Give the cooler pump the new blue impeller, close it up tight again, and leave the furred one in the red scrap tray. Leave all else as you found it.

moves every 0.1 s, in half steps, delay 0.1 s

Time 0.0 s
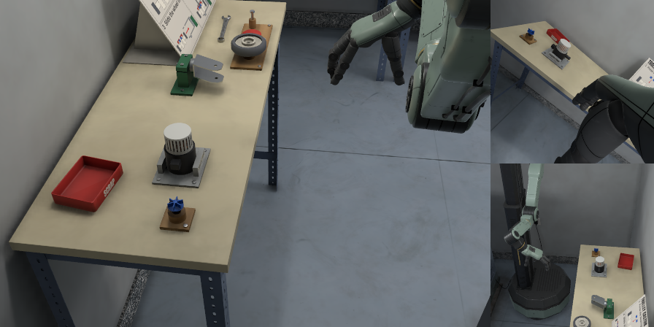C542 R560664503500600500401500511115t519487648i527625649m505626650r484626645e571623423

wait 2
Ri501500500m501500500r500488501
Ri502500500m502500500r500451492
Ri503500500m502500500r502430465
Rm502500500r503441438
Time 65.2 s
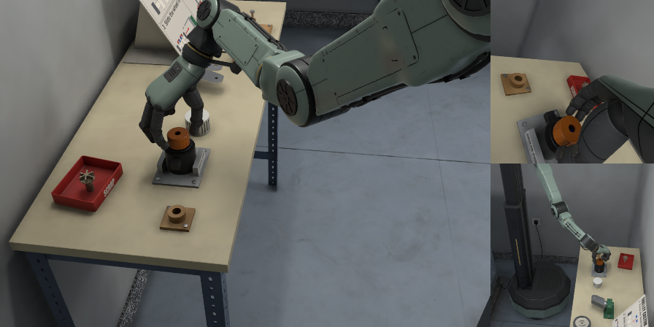C542 R457681479499600500417500445054t519519648i531592650m508593650r487548580e520614425

hold
hold
Rt501501500i499498500m500498500
Rt501505500i499495500m500495500
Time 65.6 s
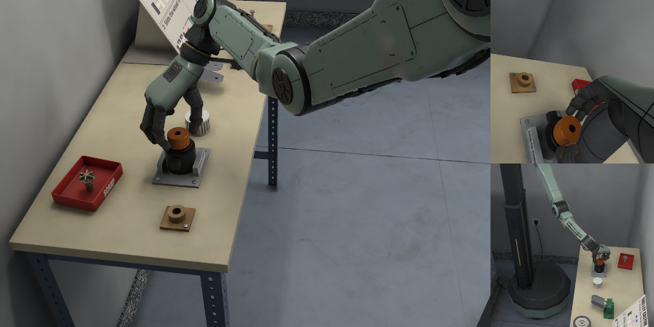C542 R457681479499600500418500443054t519519648i531592650m508593650r487548580e520614426

Rt500508500
Rt500509500i500495500m500495500
Rt500503500i500496500m500495500
R500500500500504498500t500497500i500499500m500495500
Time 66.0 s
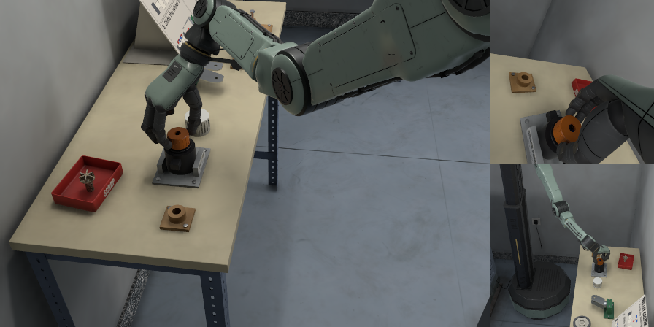C542 R457681479500600500417500444042t519525648i530587650m508587650r487548580e520614425

R498500498500518498500t502518496i499491498m500492497r500500498
R500500498500536500500t504538488i498482495m500484493r500500496
R502500498500552502500t506551480i498476493m499478491
R500500498500564502500t506547481i498477493m499479491r500500496
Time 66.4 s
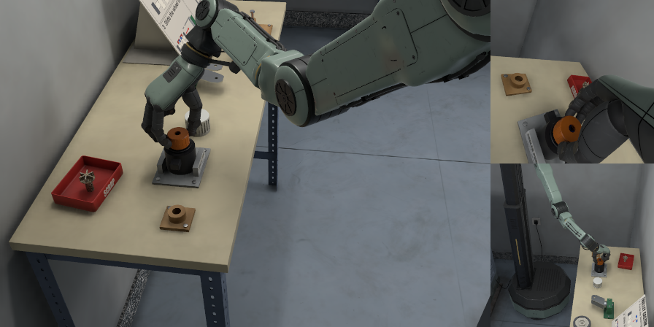C542 R457682479501600500410501456038t519527648i530585649m508584649r487548578e522618422

R500500498500570500500t506545482i497476493m499478491r500500497
R498500498500572500500t506540486i497479494m500480493r500500497
R498500498502572500500t505533490i497483496m500484495r500501497
R498500498502570500500t505528492i498486497m500487496r500501497
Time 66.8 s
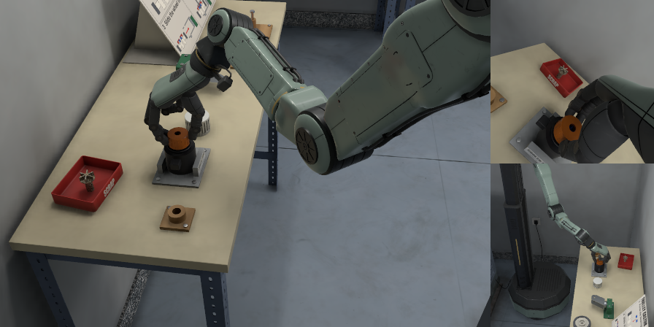C542 R457681479500600499400500506037t518528648i531584649m508584649r487548573e529630408

R498500498500566500500t505522495i498489498m499490497r500501497
R498500500500564500500t504517497i499491499m500492498r500501497
R498502500502564500500t504514497i499492498m500493498
R498502498502562500500r500501498
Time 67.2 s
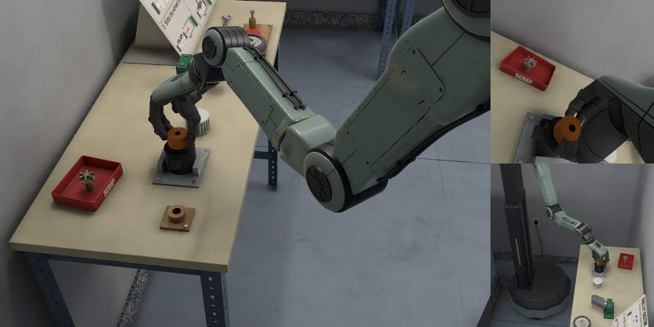C542 R457681479500600499420501560039t519526649i531585650m508584650r487550569e531638394

R498500498502560500500t503515497i499493498r500502499
R498500498502560500500t504521495i498489498m500490497
R498500500500560498500t504529492i498485497m499487496
R498500500500562498500t504530492
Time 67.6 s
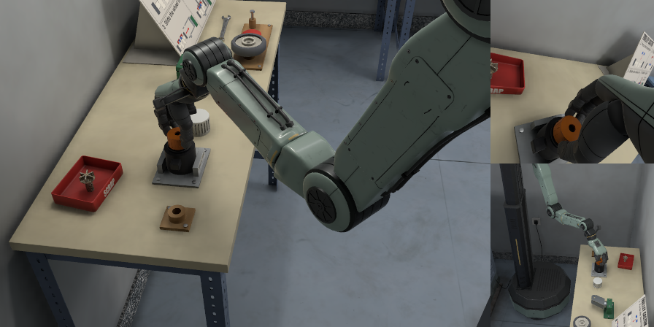C542 R457681479499600500455500589038t519527648i531585650m508584650r487552568e529638389

R498500500502562498500i498484496m499486496
R498500500502564498500t504529492i498485496m500487496
R498502500500568498500t504527493i498486497m500488496
R498502500500570498500t504524494i498488497m500490496
